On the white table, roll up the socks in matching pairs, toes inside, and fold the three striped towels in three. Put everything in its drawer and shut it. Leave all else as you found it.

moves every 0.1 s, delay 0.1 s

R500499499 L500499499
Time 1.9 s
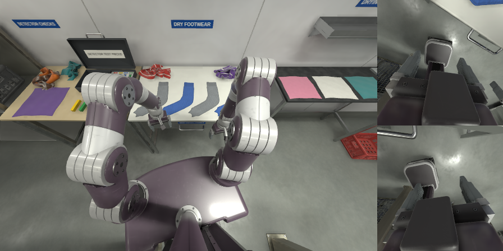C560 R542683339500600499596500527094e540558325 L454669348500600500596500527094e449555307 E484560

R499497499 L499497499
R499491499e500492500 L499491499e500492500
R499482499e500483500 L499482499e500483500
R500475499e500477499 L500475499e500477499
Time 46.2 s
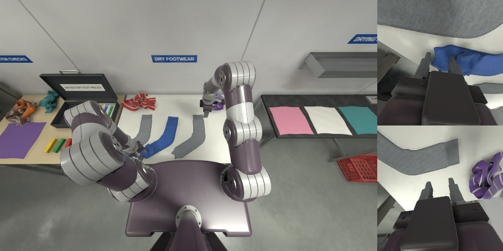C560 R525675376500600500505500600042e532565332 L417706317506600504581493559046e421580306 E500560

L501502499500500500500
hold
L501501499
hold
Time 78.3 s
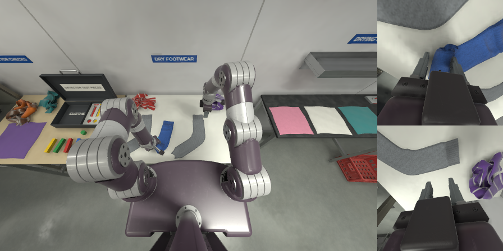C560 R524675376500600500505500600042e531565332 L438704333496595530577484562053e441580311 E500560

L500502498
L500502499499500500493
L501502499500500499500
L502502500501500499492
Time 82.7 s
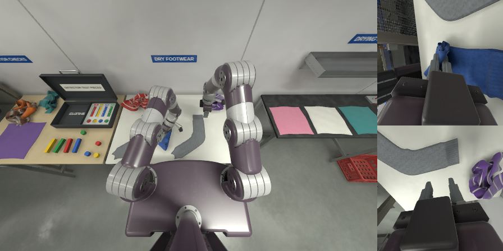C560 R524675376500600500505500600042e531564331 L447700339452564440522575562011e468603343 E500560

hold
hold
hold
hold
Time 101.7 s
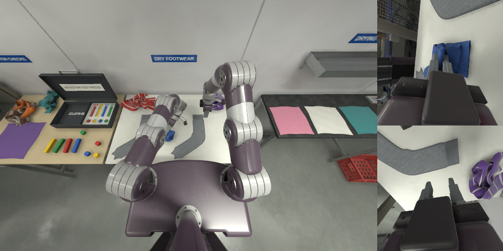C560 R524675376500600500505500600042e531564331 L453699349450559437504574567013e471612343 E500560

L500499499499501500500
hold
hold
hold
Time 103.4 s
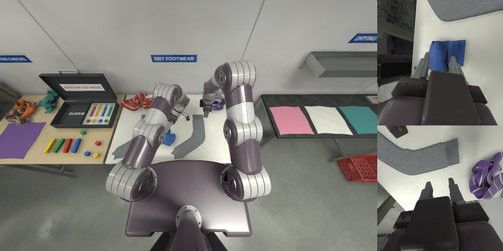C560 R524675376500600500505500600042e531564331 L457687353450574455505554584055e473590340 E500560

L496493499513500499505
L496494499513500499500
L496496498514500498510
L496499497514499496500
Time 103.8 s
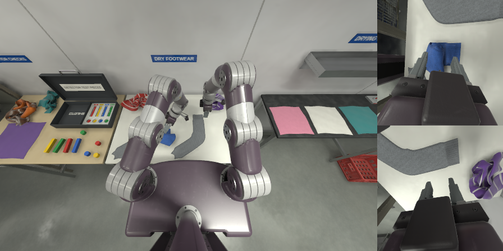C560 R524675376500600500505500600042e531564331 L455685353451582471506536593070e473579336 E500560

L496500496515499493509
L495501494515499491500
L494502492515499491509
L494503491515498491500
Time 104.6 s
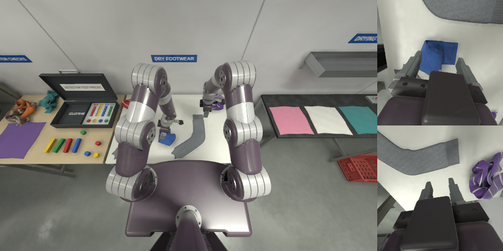C560 R524675376500600500505500600042e531564332 L452688349469595502506500600088e466566331 E500560

hold
L498505487503503502497
L497510476506506504494e513508500
L499512475507507504500e516512501
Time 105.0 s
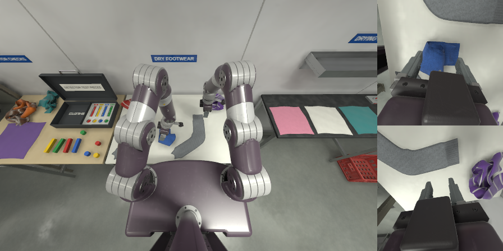C560 R524675376500600500505500600042e531564331 L451690344466594507511497599082e469568331 E500560

L500513481506506503497
L500514489505504502500
L500514495504501502497
L499514497504500502500
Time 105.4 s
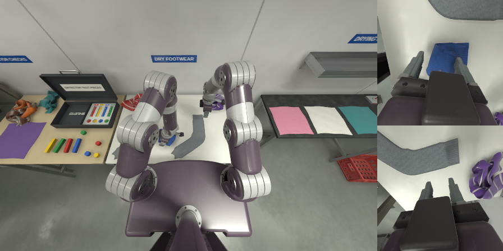C560 R524675376500600500505500600042e531565332 L451697339463592516516490598076e474575332 E500560

L500514498504500502496
L500514498504500502500
L500514498503500501500
L500508498502500500500
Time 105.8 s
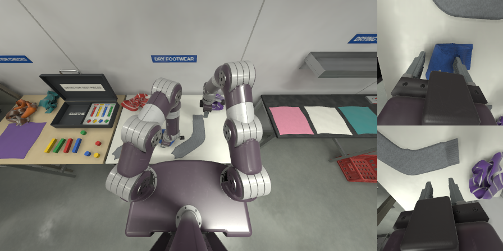C560 R524675376500600500505500600042e531565332 L451703339461590520517485597072e477582333 E500560

L499503498
L499501498
hold
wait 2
L499501498499500500490
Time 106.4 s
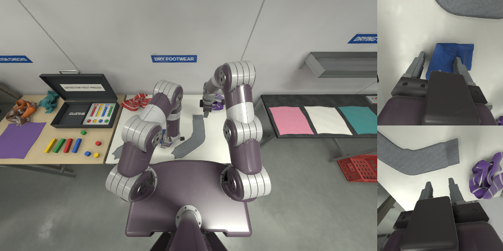C560 R524675376500600500505500600042e531565332 L451703339461589522517483597072e477583333 E500560

L499501500500500500500
L500501502501500500490
L500501503502500500500
L500501502502500500490
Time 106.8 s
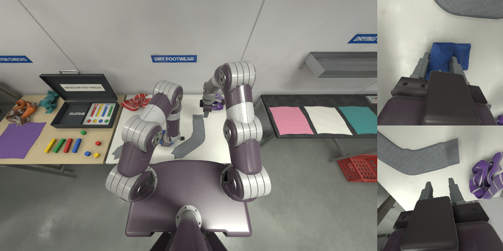C560 R524675376500600500505500600042e531565332 L451703340461589524516481597053e477584332 E500560

L500500502502500500500
L499501500503500499490
L499501500504500499490
L499501500506500499490
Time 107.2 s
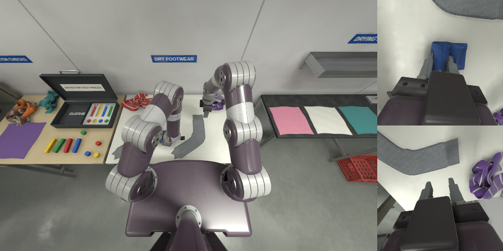C560 R524675376500600500505500600042e531565332 L451703341462588528516476596035e478584332 E500560

L499500500507500499490
L499500499507500499490
L499500499507500499490
L499500499507500499490
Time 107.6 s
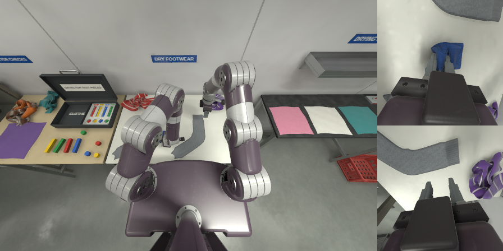C560 R524675376500600500505500600042e531565332 L452703342463585537516466593020e479586331 E500560

L499500499504500499490
L499500499501500500492
L499500499500500500492
L499500499500500500492
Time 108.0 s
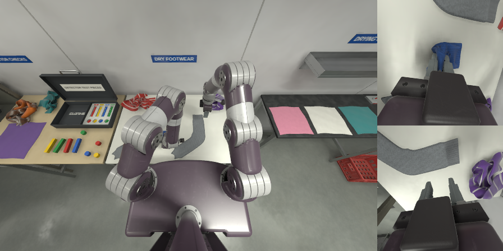C560 R524675376500600500505500600042e531565332 L451703342464583542515461591016e480587330 E500560

hold
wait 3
L500497497494500501500
L500493495488500503500
L500491495485500503500
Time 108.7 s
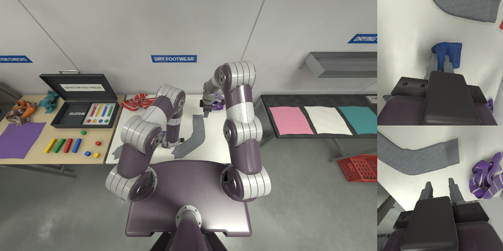C560 R524675376500600500505500600042e531565332 L452701341462586535516469594016e479584330 E500560

L500490496484500503500
L500491498483499503500
L501492500483499503500
L501493501483499503500
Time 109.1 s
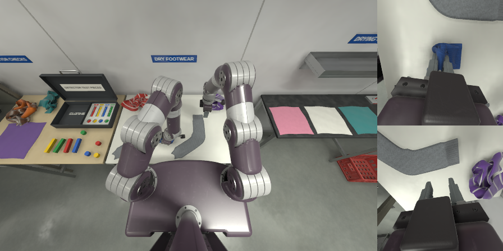C560 R524675376500600500505500600042e531565332 L452698340458590513516493598016e477577332 E500560

L501493502483500504500
L501495503483500504500
L500496502483499503500
L500498503483499503500
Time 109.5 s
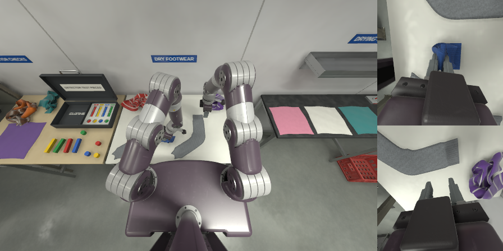C560 R524675376500600500505500600042e531565332 L452696342454588491515517597015e475577334 E500560

L500499505482499503500
L500499508482499503500
L500499510482499503500
L500500511482499503500
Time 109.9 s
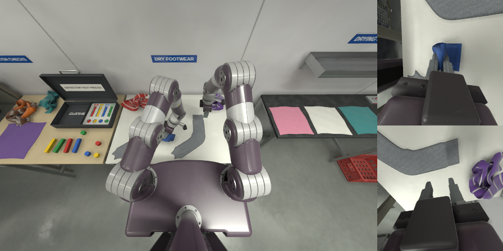C560 R524675376500600500505500600042e531564332 L453695345451581468512542590015e473585338 E500560

L500500510483499503500
L500501509485499503500
L500502508487500502500
L500503508487501502500
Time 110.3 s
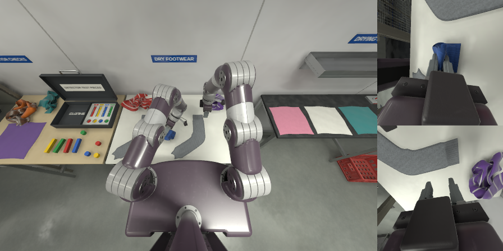C560 R524675376500600500505500600042e531564331 L453696350449570450509562578015e472598342 E500560

L500505507487500502500
L500507507488500502500
L499507506489500502500
L499505502493501502500
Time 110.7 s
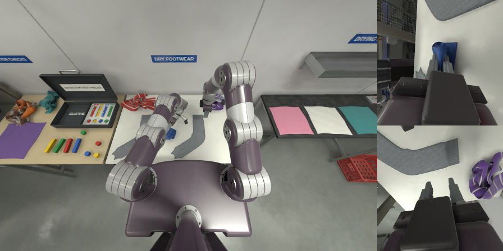C560 R524675376500600500505500600042e531564331 L454698354448559438507575566015e471615343 E500560

L499502499497501501500
hold
hold
hold
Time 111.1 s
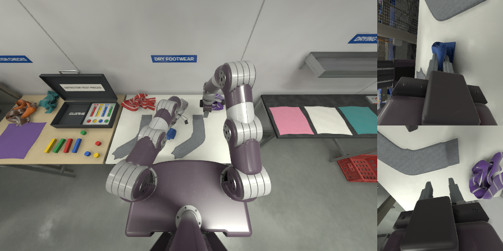C560 R524675376500600500505500600042e531564332 L454699354447557437507577564015e471618342 E500560

hold
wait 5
L499498495500500500510
L499497492500500500521
L499494493
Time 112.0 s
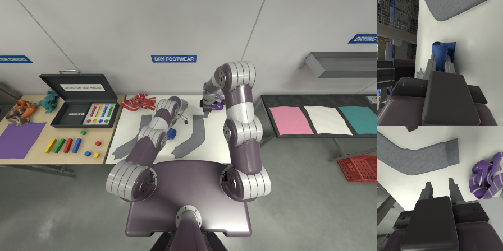C560 R524675376500600500505500600042e531564331 L453699353447557438507576564036e471616342 E500560

L501491498501500500506
L510484510505500499500
L518478520511500499504
L514479516514500499500
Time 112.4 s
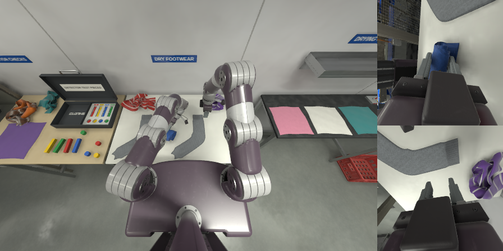C560 R524675376500600500505500600042e531564332 L456694355447561441508573568046e473609342 E500560

L504484505514500498505
L498487499514500498500
L496489498514500498504
L496491498514500498500
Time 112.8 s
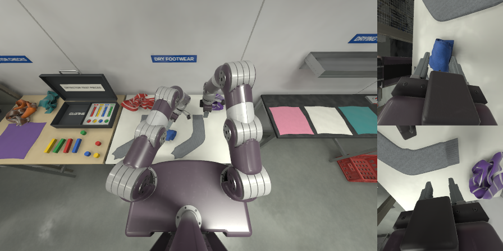C560 R524675376500600500505500600042e531564332 L458688358449573455509557582055e473592340 E500560

L496492497514500498505
L495494497514500498500
L495496497514499498507
L495498497513499495500
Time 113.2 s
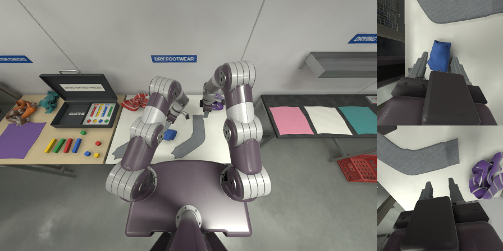C560 R524675376500600500505500600042e531565332 L456685357451582471511539592067e472580337 E500560

L496498495511499492507
L495499494510499491500
L495499494511499491507
L494499493511499491500
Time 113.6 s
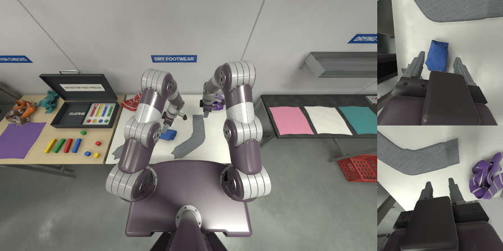C560 R524675376500600500505500600042e531565332 L454685355460591485512521597081e468570334 E500560

L494499493511498491507
L494500492510498491500
L495501491510499492500
L497501493506499495500
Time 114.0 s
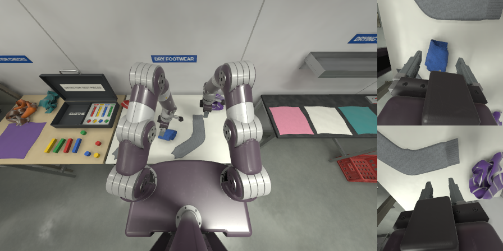C560 R524675376500600500505500600042e531565332 L451686353473596499512504599088e462564331 E500560

hold
L500499499500500499500
hold
hold
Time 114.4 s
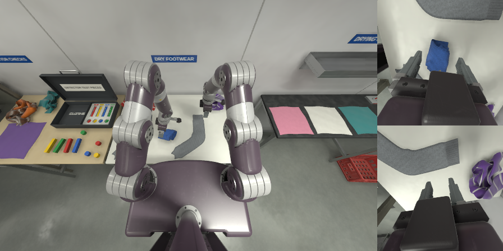C560 R524675376500600500505500600042e531565332 L451686352476597503511500599088e461563331 E500560

R496505504 L504500490499505498493
R493511510 L509500481499511496486
R492514513 L512501477499513495500
R492514512 L512502477498513495493
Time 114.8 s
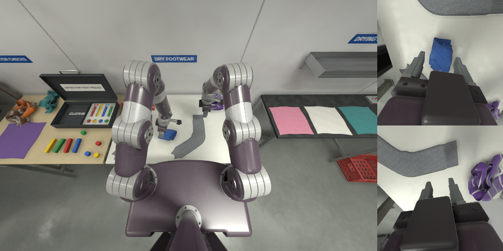C560 R523679379500600500505500600042e530570335 L453686347480598504521500598074e463562329 E500560

R492514511 L512503477498513495500
R492514511501500500497 L512503477498513495493
R492514510 L512504476498513494500
R493514510 L512504476498513494496
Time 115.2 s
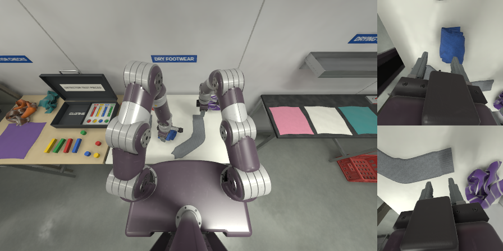C560 R519685384500600500505500600039e528578338 L459687338488599505540500592060e464562325 E500560

R494514510500499500500 L512506477498513495500
R494514509499499500500 L512507477499515496496
R495514509499499501500 L512510477499515496500
R495513508499499501497 L513512477499515496496
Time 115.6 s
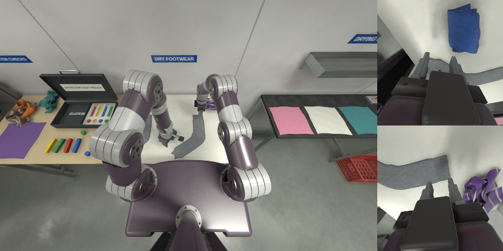C560 R517691389500600498504502600039e526587341 L464690329495600505558498581052e464565315 E500560

R495513508499499500500 L513514477499515496500
R495514508499498500496 L512515478500516496496
R495514508499498500500 L512517478500516496500
R496513507499499500500 L512517479499514496500
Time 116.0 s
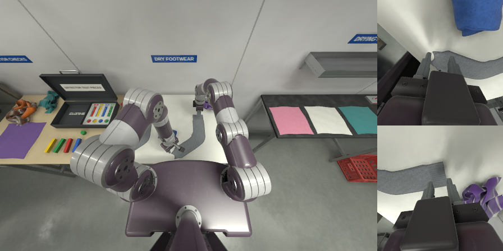C560 R515698393500600495502505600034e525597343 L469697321502600505575495566044e464572305 E500560

R498508504 L508511486499509497500
hold
hold
hold
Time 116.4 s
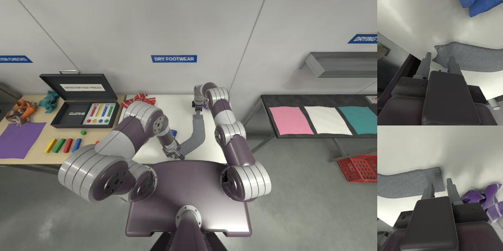C560 R514701395500600495501505600034e525601344 L472701316505600504581494558044e464575302 E500560

hold
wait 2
R499499499
hold
hold
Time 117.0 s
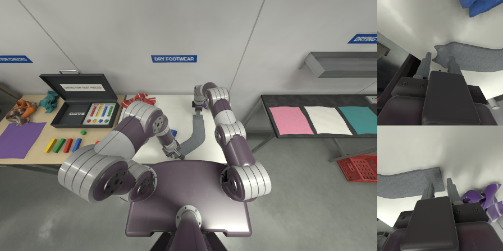C560 R514701395500600495501505600034e525601344 L472701316505600504581494558044e464575302 E500560

hold
R501503498 L501503499
R501508497 L502507500
R501510496 L503509500
R501510496 L503509501501500500503
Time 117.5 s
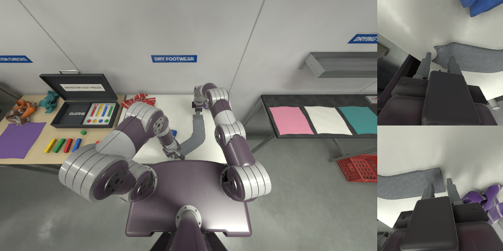C560 R514703394500600495501505600034e525603344 L472703317505600504581494558044e464578302 E500560

R501510496499500500500 L502509500
R501509496 L502508500
R500505497
L501502499
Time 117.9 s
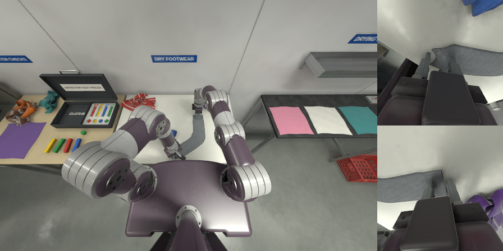C560 R514707393500600494501506600034e525606344 L473706317505600504581494558047e465581302 E500560

hold
hold
L501502499500500499500
hold
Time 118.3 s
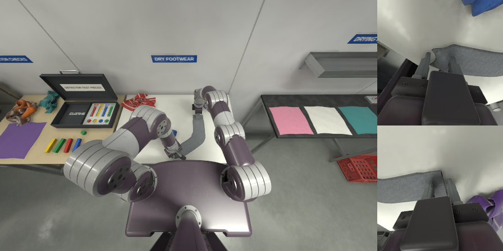C560 R514707393500600494501506600034e525606344 L473706317504600504581494558047e465581303 E500560

hold
R500501497500500500495 L502501500501500498491
R500501496499500500490 L504501501501500498483
R500501495 L505501502501500498500
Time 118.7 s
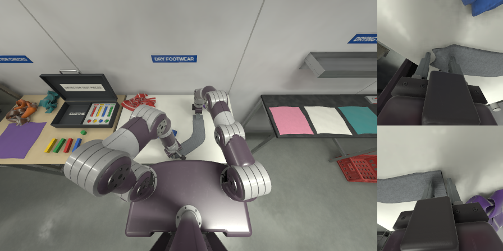C560 R514707393500600494501506600034e525605344 L473706317505600504581494558035e465581303 E500560

R501501495499500501484 L505501503501500498492
R501501494 L505501503502500497500
R501501494498500500477 L505501502501500497492
R500501495 L505501503502500497500
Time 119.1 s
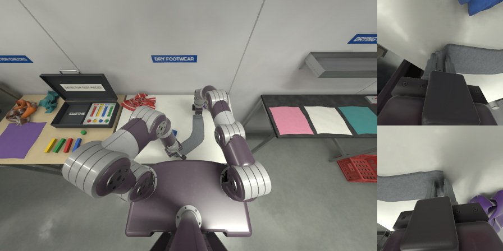C560 R514707392500600493501507600011e525605344 L475706319507600505581491558014e465582302 E500560

R500501496498500500496 L505501503502500498494
R501501496 L506501503502500498500
R501501496499500500500 L504501501501500498495
R501501495499500500500 L503501502502500498500
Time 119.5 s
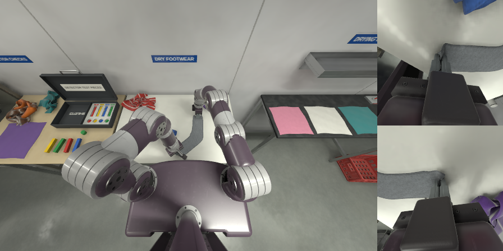C560 R514707391500600491501509600006e525604344 L477706320509599507581489557003e465582302 E500560

R500501494 L503501501502500498500
R500501496499500500500
hold
hold
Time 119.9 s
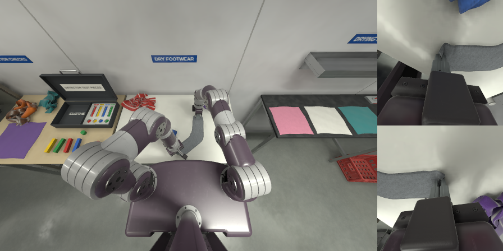C560 R514707390500600490501510600006e525604344 L478706321511599508581487557003e465582301 E500560

hold
hold
R502490498502500500500 L502490498
R504478498505500500500 L504480498
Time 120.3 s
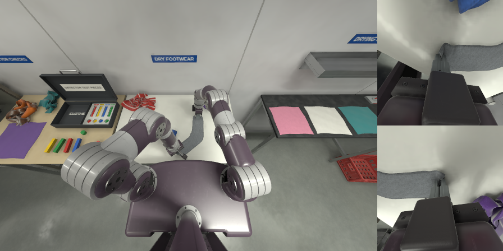C560 R514707390500600490501510600006e525602344 L478706320511599508581487557003e465581301 E500560

R505470497507500500495 L505473497
R504470496506500500500 L504472496
R503470497506500500500 L502472497
R501470498506500500500 L501472497
